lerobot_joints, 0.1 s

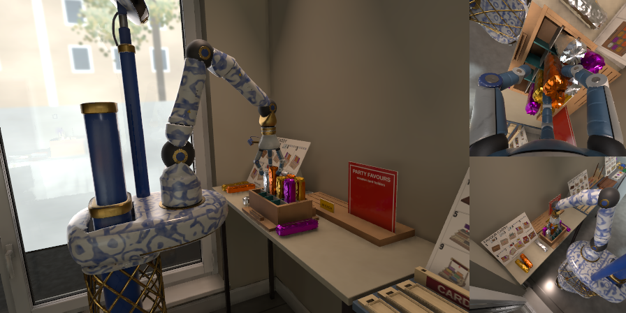R joints 3 11 9 120 -2 47 7, 432 35 186, 3 1 -100, 100 0 3, 55, tips 0 -39 147, 30 16 148, -30 16 148. Torso joints 540. Base. Camera -108 -944 449, 36 92 -18, 93 -38 -5
{"j1.pos": 3.2, "j2.pos": 11.1, "j3.pos": 9.3, "j4.pos": 120.4, "j5.pos": -2.1, "j6.pos": 47.1, "j7.pos": 7.2, "grip.pos": 39, "thumb_x.pos": 0.0, "thumb_y.pos": -39.0, "thumb_z.pos": 146.6, "index_x.pos": 30.1, "index_y.pos": 16.4, "index_z.pos": 148.0, "middle_x.pos": -29.7, "middle_y.pos": 15.7, "middle_z.pos": 147.8, "t1.pos": 539.5, "forward.pos": 0.0, "left.pos": 0.0, "turn_left.pos": 0.0}

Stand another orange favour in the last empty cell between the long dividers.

{"j1.pos": 3.3, "j2.pos": 10.6, "j3.pos": 9.4, "j4.pos": 120.5, "j5.pos": -2.0, "j6.pos": 47.5, "j7.pos": 7.1, "grip.pos": 42, "thumb_x.pos": 0.0, "thumb_y.pos": -42.0, "thumb_z.pos": 146.6, "index_x.pos": 32.1, "index_y.pos": 17.4, "index_z.pos": 148.0, "middle_x.pos": -31.7, "middle_y.pos": 16.7, "middle_z.pos": 147.8, "t1.pos": 539.6, "forward.pos": 0.0, "left.pos": 0.2, "turn_left.pos": 0.0}
